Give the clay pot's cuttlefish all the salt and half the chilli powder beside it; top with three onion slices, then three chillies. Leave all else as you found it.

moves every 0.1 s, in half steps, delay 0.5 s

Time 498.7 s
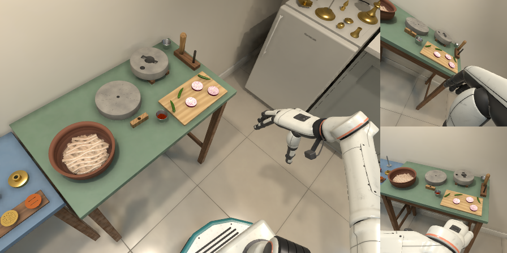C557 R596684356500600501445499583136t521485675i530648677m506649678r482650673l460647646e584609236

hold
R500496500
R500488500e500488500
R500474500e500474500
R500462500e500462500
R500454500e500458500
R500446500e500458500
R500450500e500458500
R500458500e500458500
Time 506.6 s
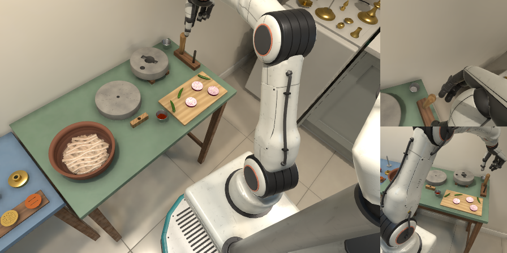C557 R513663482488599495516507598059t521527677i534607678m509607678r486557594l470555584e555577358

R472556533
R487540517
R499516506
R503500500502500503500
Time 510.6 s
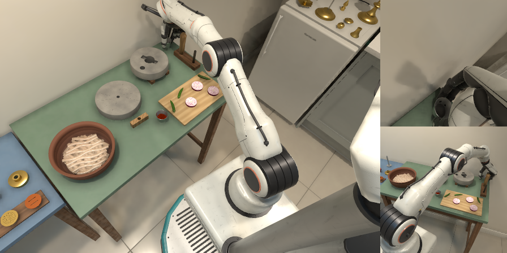C557 R491708510485599497536509593034t521536676i534591678m509592678r486557587l470556578e537620388

R498460484
hold
hold
hold
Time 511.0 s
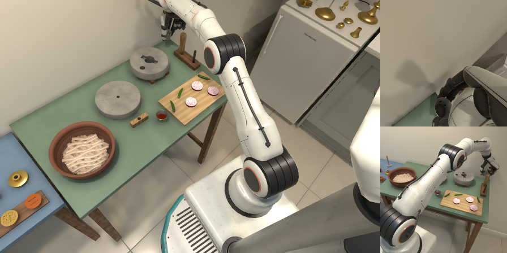C557 R491693508485599497536508593034t521536676i534591678m509592678r486559584l470557576e537615385

hold
hold
R502496496
R504494495
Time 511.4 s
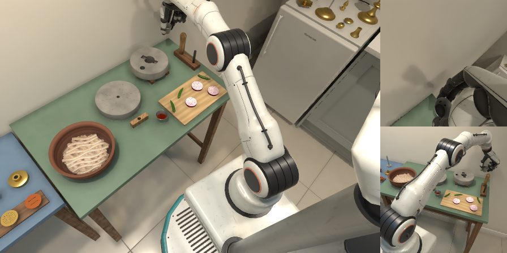C557 R490684505486599497536508593034t521536676i534591678m509592678r486559584l470557576e538609383

hold
hold
hold
R491490477501492494500
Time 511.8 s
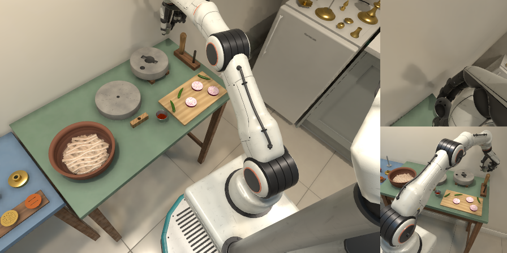C557 R490684505486599496536509593034t521536676i534591678m509592678r486559584l470557576e538610383

R479482451503484488500
R464478424505476484500
R461484410505472479500
R458490402505470479500
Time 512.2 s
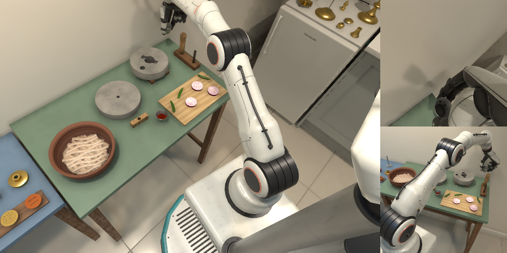C557 R490684505486599496536509593034t521536676i534591678m509592678r486559584l470557576e538609382

R458492402503470478500
R458494402503470478500
R456496403502470479500
R458498402502470479500
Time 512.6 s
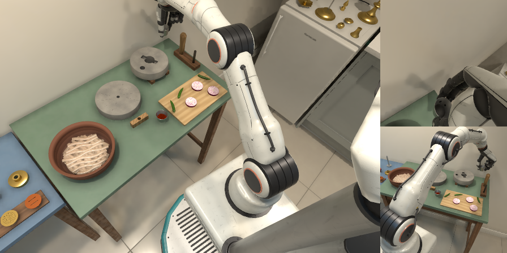C557 R486681496493600497526504596034t521536676i534591678m509592678r486559584l470557576e537600375

R460498401502470479500
R460498401502470479500
R458500402503470478500
R458502402503472478500
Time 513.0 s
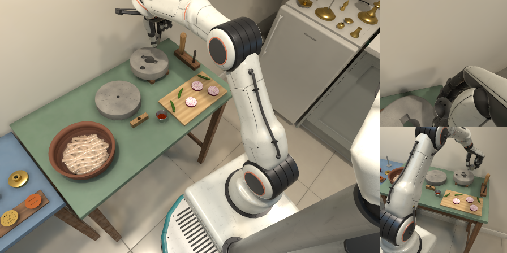C557 R478680475510599502504497600034t521536676i534591678m509592678r486559584l470557576e535587362

R460502401501472477500
R461502402501470477500
R461502402502470479500
R462504401502470479500
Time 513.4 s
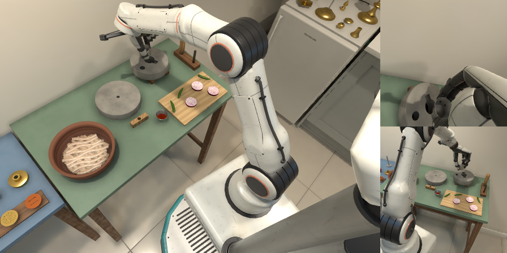C557 R469680454525596510480495598034t521536676i534591678m509592678r486559584l470557576e534580350

R462504401502472479500
R462504401502472479500
R462506401502470479500
R462506401502470479500
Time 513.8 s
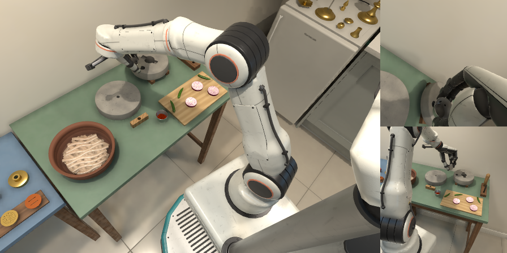C557 R460680433538590520458497591034t521536676i534591678m509592678r486559584l470557576e531577340

R462506401503472478500
R462508401503472478500
R462510401502470479500
R465510402502470479500
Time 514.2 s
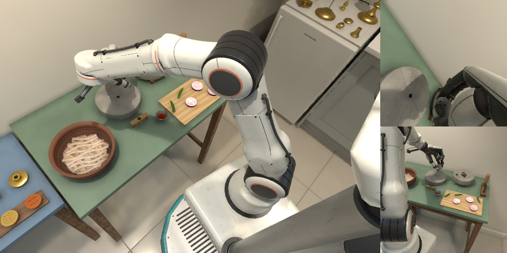C557 R452681412546583533439503579034t521536676i534591678m509591678r486559584l470557576e529576331

R465512402502472479500
R465514402502472479500
R467516408503472480500
R473518426503476483500
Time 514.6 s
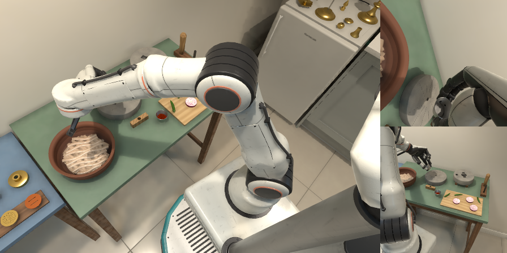C557 R443682391550573547424512564034t521536676i534591678m509591678r486559584l470557576e525577323

R482520449502484489500
R492512476499492496500
hold
R503498500
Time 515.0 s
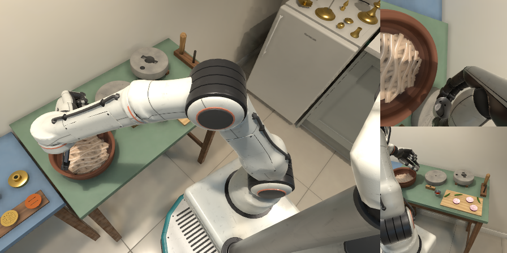C557 R435685371549563560414524546034t521536676i534591678m509591678r486559584l470557576e520579315

hold
hold
hold
R502498503
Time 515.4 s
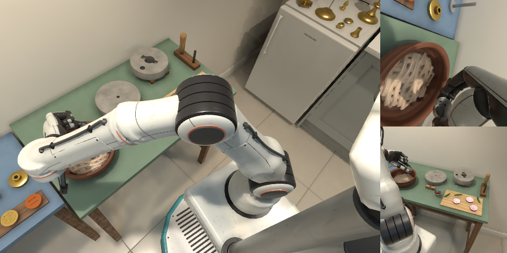C557 R430688359546557568411531535034t521536676i534591678m509591678r486559584l470557576e516582310

hold
R504498502
hold
hold
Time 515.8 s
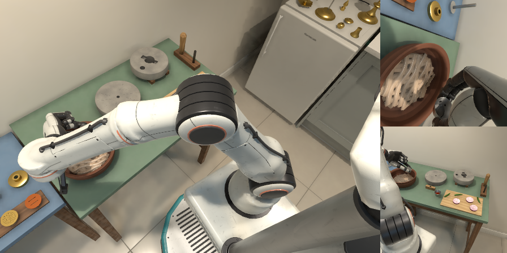C557 R430688359546557568411531534034t521536676i534591678m509591678r486559584l470557576e516582310

hold
R496498495509496496500
R494500492517494493500
R495504489523490488500
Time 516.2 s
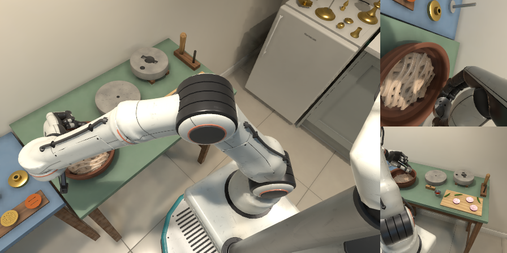C557 R430688359546558567411531534034t521536676i534591678m509591678r486559584l470557576e516582310

R496504491529488486500
R496504491532488486500
R496504491532488489500
R497504492530488490500
R500502493527490490500
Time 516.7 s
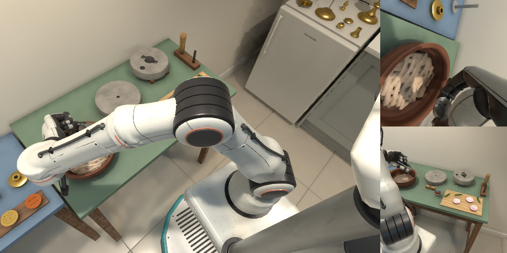C557 R429688359546552572411531534034t521536676i534591678m509591678r486559584l470557576e515584309

R500494493526490491500
R500484493527490493500
R500480493527490493500
R501478494527490493500
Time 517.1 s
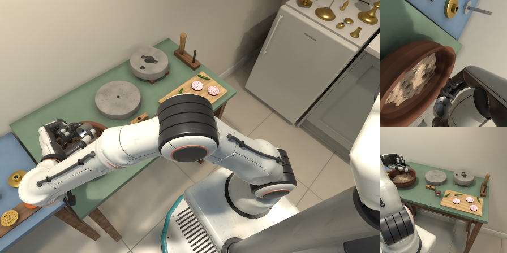C557 R428688358544531585412532534034t521536676i534591678m509591678r486559584l470557576e509590304

R501478494527490493500
R501480494527492493500
R501482494526492495500
R501482494526492495500
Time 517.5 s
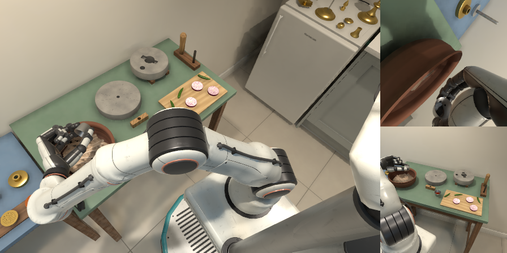C557 R427687357539513591411531533034t521536676i534591678m509591678r486559584l470557576e505594300

R501480494528494494500
R502480496530498493500
R502480496528500494500
R502480496529500496500
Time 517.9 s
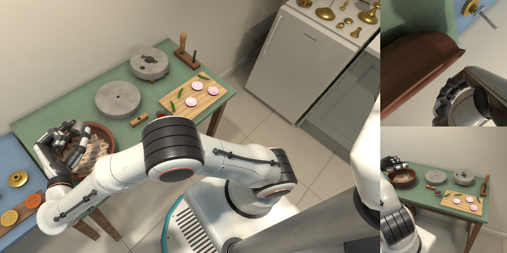C557 R426680355531491594410529533034t521536676i534591678m509591678r486559584l470557576e503597298

R500480497526500495500
R502486499522502496500
R503490500
hold
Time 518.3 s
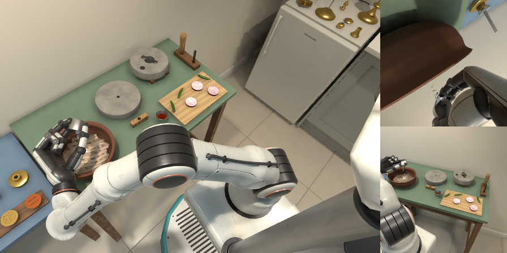C557 R425675354527471592409525534034t521536676i534591678m509591678r486559584l470557576e500601296

R503498500502500499500
hold
hold
hold
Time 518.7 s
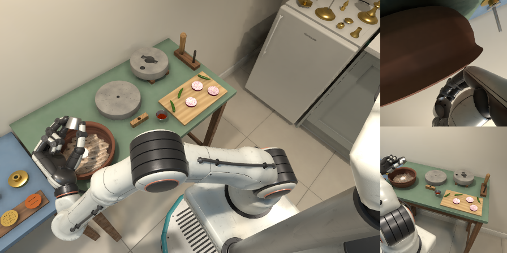C557 R425670353526454585410521538034t521536676i534591678m509591678r486559584l470557576e497606296

R502498503491500502500
R502500503480500503500
R504500505469500505500
R504502505463502507500
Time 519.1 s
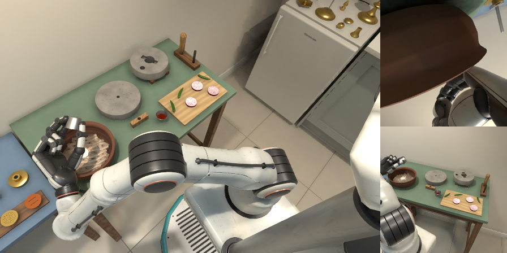C557 R425670353526452584410521539034t521536676i534591678m509591678r486559584l470557576e497607296

R503502508462504508500
R503504508462506508500
R504504509462510508500
R506504508462512508500
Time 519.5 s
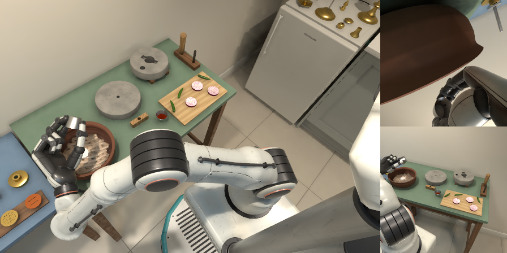C557 R425671353526458587410523538034t521536676i534591678m509591678r486559584l470557576e498604296

R504506509463512510500
R505506511464514512500
R507506510464514512500
R507506510464512512500
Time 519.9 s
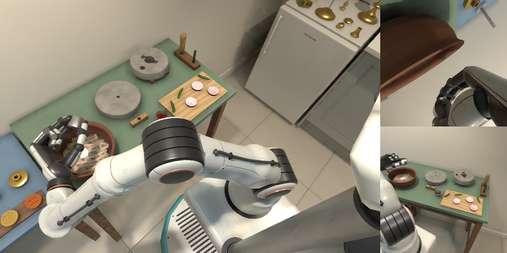C557 R425674355530484594410528533034t521536676i534591678m509591678r486559584l470557576e504596298

R510506517466514515500
R514506529470516517500
R523502555478520521500
R532498581488526524500
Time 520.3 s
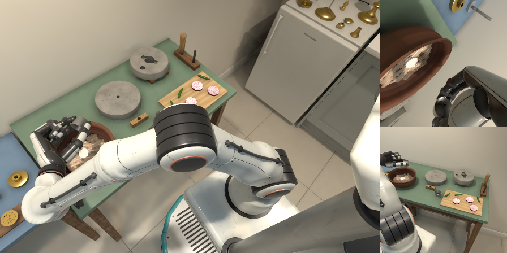C557 R427677357539512591411531534034t521536676i534591678m509591678r486559584l470557576e509590301

R540496595492528526500
R539496598493528528500
R540496595495528526500
R540496595495528524500
